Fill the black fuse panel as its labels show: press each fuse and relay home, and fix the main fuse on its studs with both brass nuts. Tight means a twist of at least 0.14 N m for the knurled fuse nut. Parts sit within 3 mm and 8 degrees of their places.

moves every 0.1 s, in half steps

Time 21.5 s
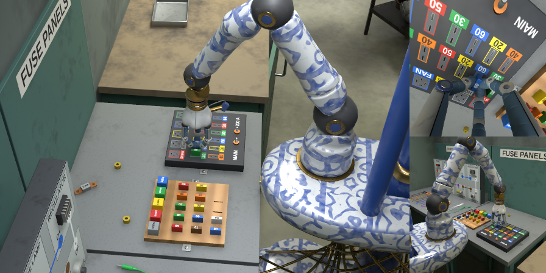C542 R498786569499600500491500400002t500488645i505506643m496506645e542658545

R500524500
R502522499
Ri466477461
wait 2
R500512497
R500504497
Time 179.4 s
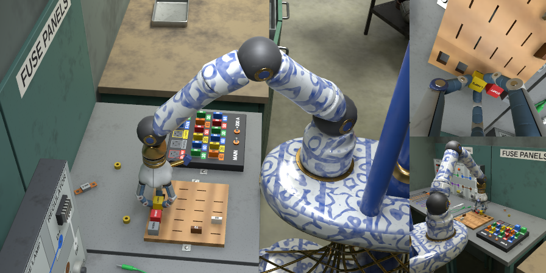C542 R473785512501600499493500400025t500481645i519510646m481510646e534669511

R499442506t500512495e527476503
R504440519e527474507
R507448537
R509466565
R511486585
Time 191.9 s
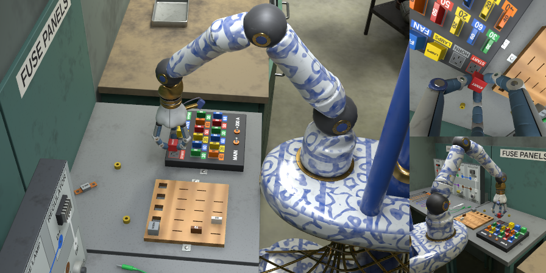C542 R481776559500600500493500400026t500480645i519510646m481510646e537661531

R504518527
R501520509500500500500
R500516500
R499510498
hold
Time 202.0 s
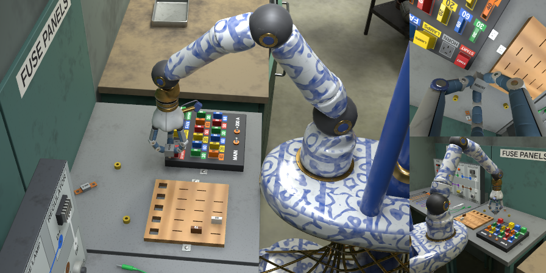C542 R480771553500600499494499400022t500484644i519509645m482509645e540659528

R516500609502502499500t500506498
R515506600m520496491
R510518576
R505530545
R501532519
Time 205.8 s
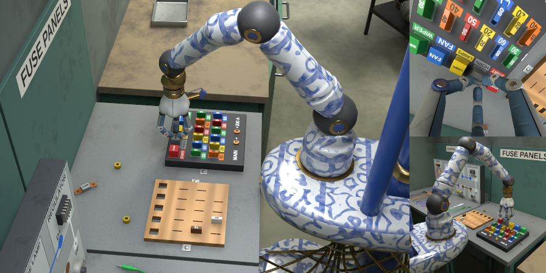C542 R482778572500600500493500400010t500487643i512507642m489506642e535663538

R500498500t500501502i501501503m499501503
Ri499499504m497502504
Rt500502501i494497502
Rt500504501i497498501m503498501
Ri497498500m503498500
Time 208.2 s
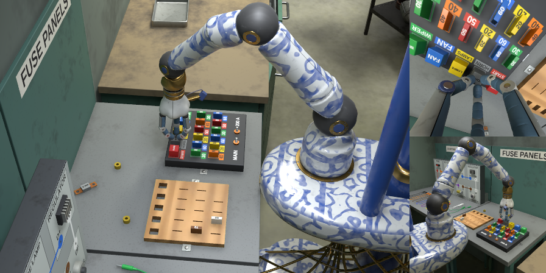C542 R482779572500600500493500400013t500485649i513507648m488507648e534664538

R474474484500498500500t500502498i498499498m502499498
R450482467500490500500t500499498i502501498m498502499
R425490450501478502500t500493498i508504499m492505499
R413496439501470504500t500487499i513507500m487508500
R409498437502466506500t500488499i511506500m488507500e464536477
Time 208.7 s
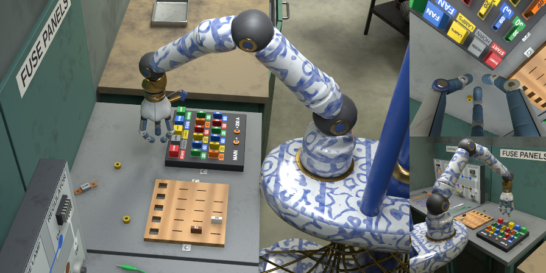C542 R467774562499600500507500400025t500478647i518510647m483510647e530667534

R407500438502466506500e461542476
R406502437501466504500e458546483
R406502437499466506500e458552486
R406502437500466507500e457558489
R404500438500466507500
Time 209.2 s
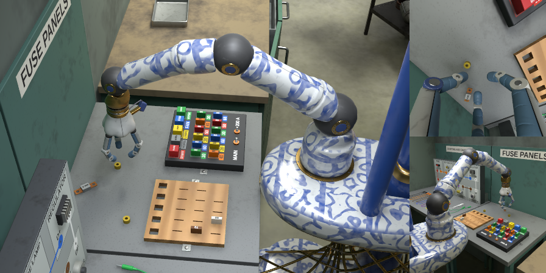C542 R442774545496600501537502407041t500471646i525514647m475515647e519681529

R404502438500468507500
R413516444499472506500
R424530451499476506500
R445544468498486504500
R470556482
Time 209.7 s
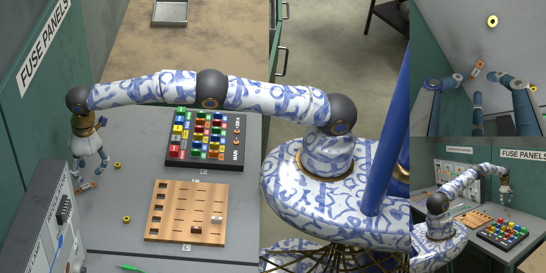C542 R421780531492600500558504419042t500471646i525514647m475515647e507706529

R487550492
R494534499500500503500
R498518501
R500510503
R500504500
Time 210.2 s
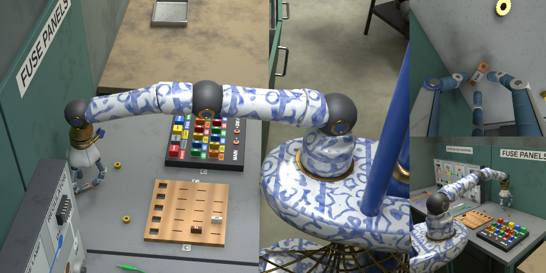C542 R420788530491600499558504419042t500471646i525514647m475515647e505713530

R500502500
R500500500
hold
hold
R501506502
R503514500500502497500
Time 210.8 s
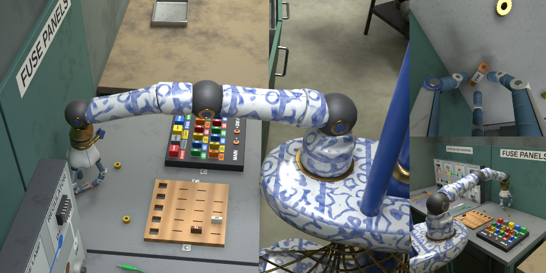C542 R420789531491600499558504419042t500471646i525514647m475515647e505713529

R503518500
R500518500t500502501i497498500m503498500
R500514500t500504501i495497500m505497500
R500510500t500505500m505497500
Rt500506500i495497500m505497500
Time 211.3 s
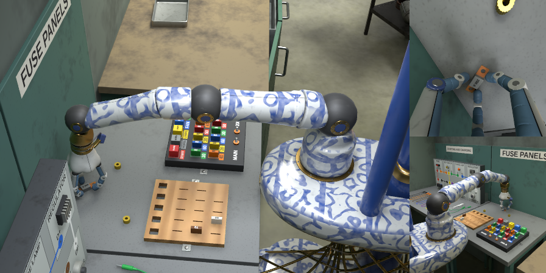C542 R420793531493600499557504418033t500475647i521512647m479512647e505716530

R500502500t500506500i495497500m505497500
Rt500506500i495497500m505497500
Rt500506500i495497500m505497500
Rt500503499i498499499m503498499
Rt500505497i494497497m507496496
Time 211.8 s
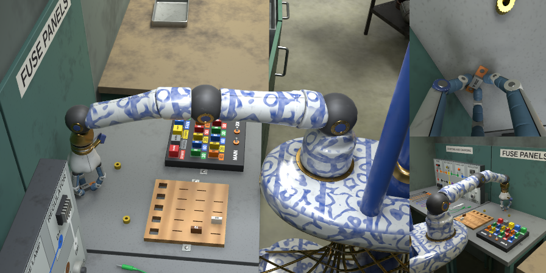C542 R420793531493600499557504418023t500480648i517510647m483510648e505716530

Rt500509496i490494495m511493494
Rt500510495i489493494m512493493
R500498500t500509496i492494496m509494495
R500490500t500507497i499496499m504494497
R501476502m503493498
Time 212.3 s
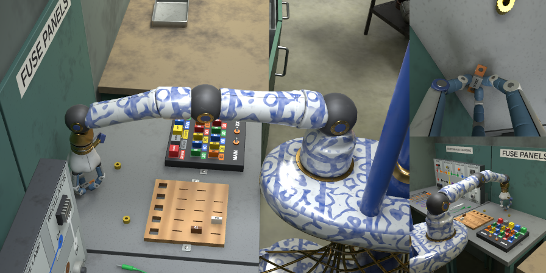C542 R420792531493600499557504418018t500480647i512509645m487510646e505716530

R508454504t500508497
R517438507500502500500i499495499m502493498
R531438512500512500500
R544450520500524500500t500509496i499495498m503492497
R551464523500532500500t500510496i498494498m504491497e533416481
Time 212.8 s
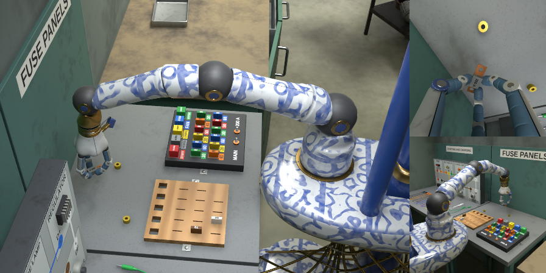C542 R427778534492600500547504412019t500480647i512509645m486510646e510698528

R553476523500538500500t500511495i497493497m505491496
R553488523502538499500
R553494523500538497500m505490496
R553496523500538497500
R553498523502538499500i498493498
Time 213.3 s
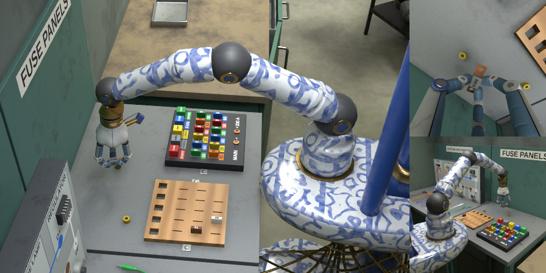C542 R441776540492600503513504401018t500480647i512508645m486509646e519682525

R553498526502538499500
R552500525502538499500
R552500525500538497500t500510496i500494499m503491497
R553498523499538498500t500511495i499493498m504490496
R553498523500538500500
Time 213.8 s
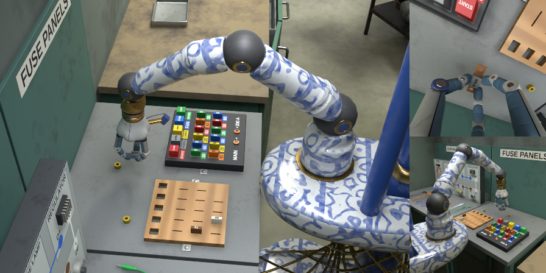C542 R456776547494600505478503402018t500480647i512508645m486509646e526673523

R555500525502538499500t500510496i501494499m503492498
R553500523502536499500t500509496i501495499m502493498e521482488
R552498525502536499500t500510496i500494499m503492497e521484488
R552498525500538497500t500509496i501495499m502494497e519484492
R552500525499538498500m502494498e519484496
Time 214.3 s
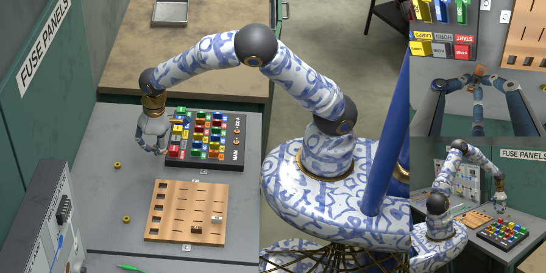C542 R470776554496600507446504416019t500479647i513508645m486509646e532667521

R553500526500538500500
R555498525502538499500
R553498523500538497500
R552500525500538497500
R552500525502538499500
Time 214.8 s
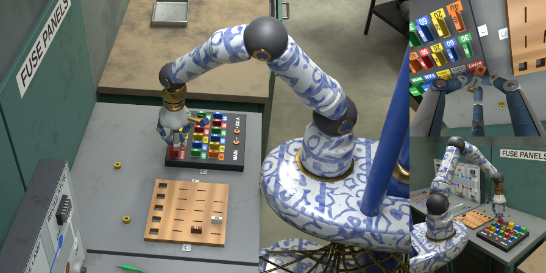C542 R484776560499600508420504440019t500479647i513508645m486509646e537663521

R552500525500538500500
R553500523499538498500
R553500526500538497500
R552500525502536499500
R552500525502536499500e510492497
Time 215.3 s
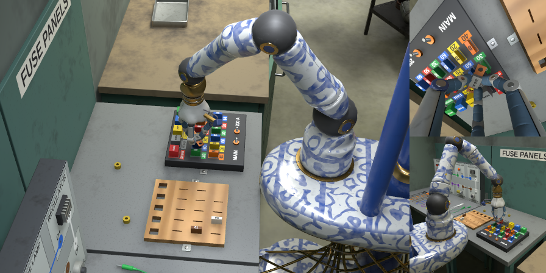C542 R498776567502600508404504471019t500479647i513508645m486509646e542659522

R553498523500538500500e510492497
R553498523499538498500
R555500525500538497500
R559500527502536499500
R572500535500524500500
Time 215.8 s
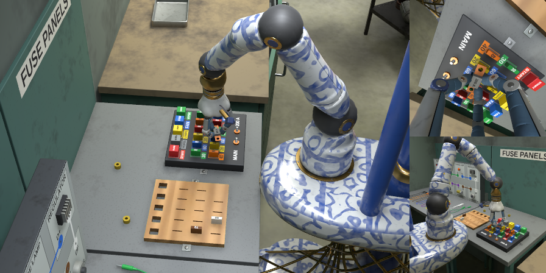C542 R514776574504600507400504505019t500479647i513508645m486509646e545657523

R582500540500510500500
R573506534
R552512522t500511495i500494498m503492497
R526516513500500497500t500512495i499493498m504491497
R509518506t500511496i500494499m503492498
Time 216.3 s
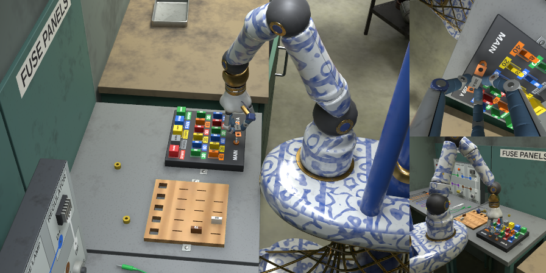C542 R528779581505600506400504507019t500480647i513508645m486509646e549653530

R500516500t500509496i501496499m501494498
R499510498
hold
hold
hold
R498500501501508502500
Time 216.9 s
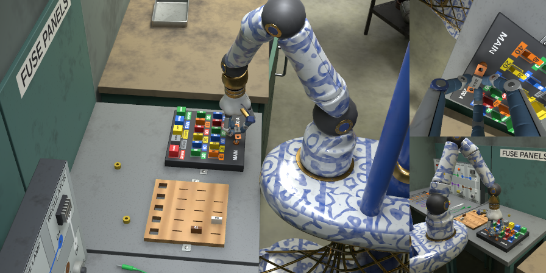C542 R528781580505600506400505507019t500480647i513508645m486509646e547654531

R500500503502516503500
R500500503501520504500
R498500501501520504500e497504492
hold
R500500500
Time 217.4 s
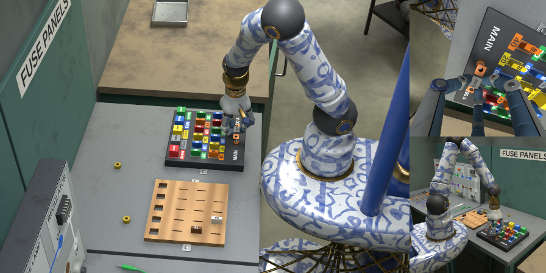C542 R527781581503600507402502521019t500480647i513508645m486509646e547655530

hold
hold
R502502499499502498500
R503504500499502496500
R501506502
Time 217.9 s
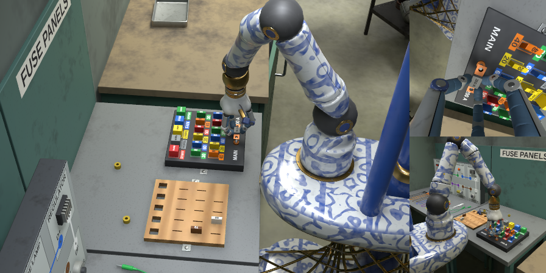C542 R528781581505600506403503522019t500480647i513508645m486509646e545656530

R500506500
R500508500
R500510500
R500510500
R500512500
